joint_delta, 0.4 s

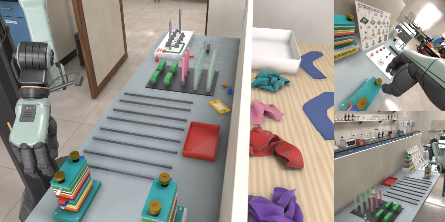R joints 85 20 112 -14 -98 16, 103 -575 220, 0 0 -100, -30 -96 0, 40, tips 20 26 149, 31 85 150, 8 86 150, -13 48 80. Torso joints 681. Base. Camera 263 -1124 731, 21 78 -59, 96 -27 -1

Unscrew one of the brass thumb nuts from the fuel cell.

R487478478494540527500t500500500m500500500r500500500
